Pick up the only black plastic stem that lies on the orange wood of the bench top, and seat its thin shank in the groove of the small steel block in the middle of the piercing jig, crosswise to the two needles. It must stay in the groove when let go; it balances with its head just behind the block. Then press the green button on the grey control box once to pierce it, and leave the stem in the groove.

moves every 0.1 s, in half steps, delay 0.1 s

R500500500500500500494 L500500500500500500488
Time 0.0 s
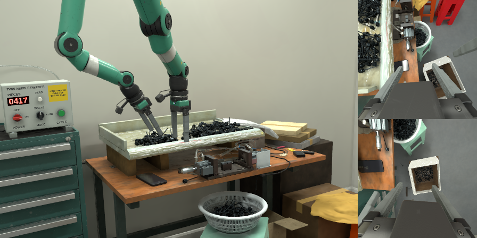C510 R499584601500600500545500411080e483480561 L475583633543588522545500411080e404494597

R510514480500506493500 L514486501499498494500
R523534447503514482487 L540464503499496484475
R535548411505524474500 L568436504501496476500
R539548386509530469481 L589414502501496468487
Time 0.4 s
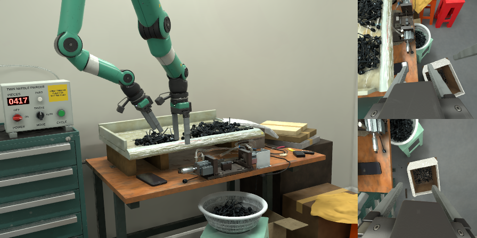C510 R501587597505600501542499409080e482482558 L478581633546586522546498411055e404494597

R536536377512534471500 L600398501504498465500
R531522370512536474483 L606388500506502462488
R525508368514538478500 L607382499512508464500
R521498367513540483494 L605378497517514468487
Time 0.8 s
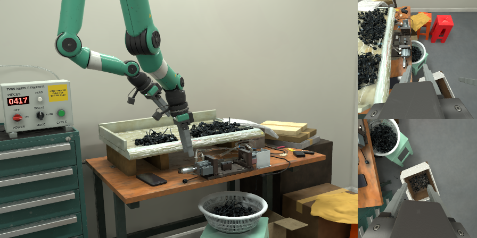C510 R507593578520598504524499403055e475494536 L494565633561576524546491412030e403494598

R516492367513542487500 L606378496522516471500
R515488365511542489494 L604378496525516474490
R513484364509544492500 L605380497525516474500
R514482363506546492493 L602378498524514475495
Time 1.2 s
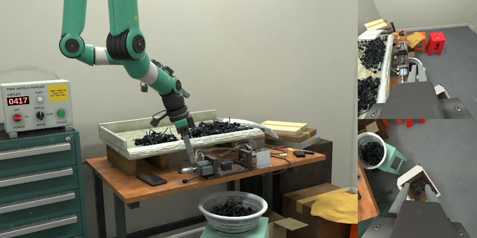C510 R509592557528596505502505400043e465497515 L510546633574562526537495407004e406495601

R513482361502546491500 L601380497520512477500
R511482360497546488500 L596380496515510477500
R509482363491542486500 L588390494511506479500
R505480365487540487500 L573402493505504481500
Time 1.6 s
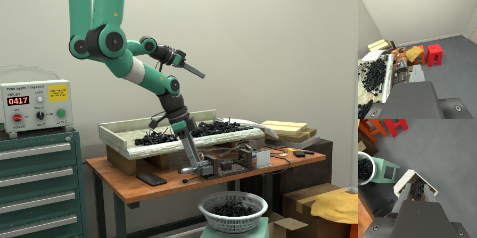C510 R511589535533594499477507403036e453495506 L526527632583549527531501405000e414496604

R501480377484536488500 L553428493503502487500
R495482391484532491500 L531458496502502491500
R494486420486522492500 L514482498501502496500
R496492452
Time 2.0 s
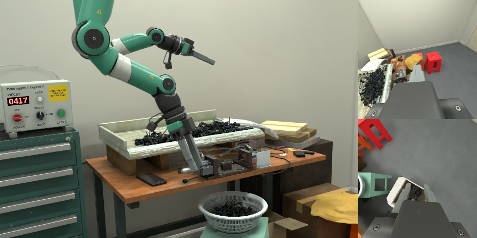C510 R511586516537592486459502409036e444493506 L534516631586543527529500404000e421497605

hold
hold
hold
hold
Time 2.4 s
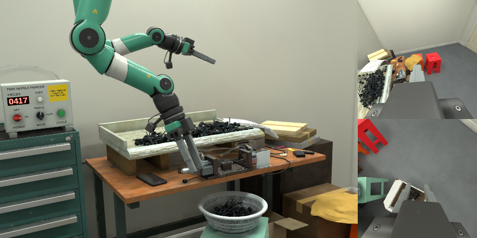C510 R510585512538591482456500410036e441492508 L535515631587542526529500404000e421497605

hold
B500500504
B501499509
B502499516
B503499523
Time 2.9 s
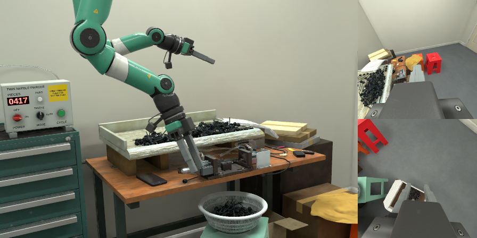C510 R511585512538591482457500410036e442492508 L534515632586542527530500405000e421497605

B503498530
B504498536
B504497542
B505497548
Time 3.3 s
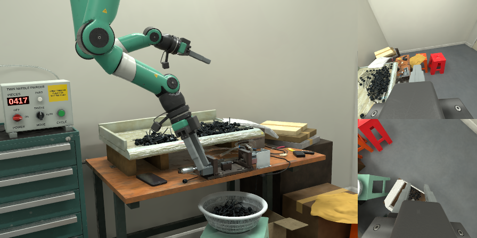C510 R516585518539591485464500407036e448492508 L530515639584542534537500407000e419497603

B506497554
B507497559
B507497565
B507496569
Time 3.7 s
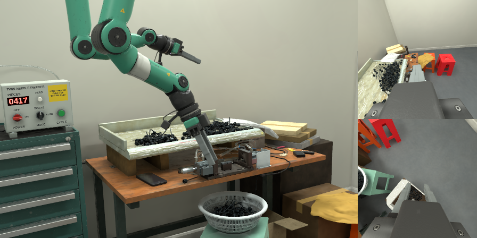C510 R524585529541591491478500402036e458492509 L520515651578542546550500414000e416497599

B508496573
B508496577
B509496581
B509495584
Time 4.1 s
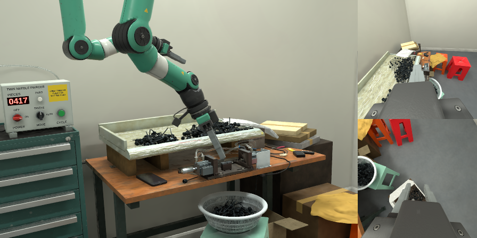C510 R533585546542591499499500400036e472492513 L503515665567542561567500426000e412497593

B509495586
B509495588
B510495590
B510495591
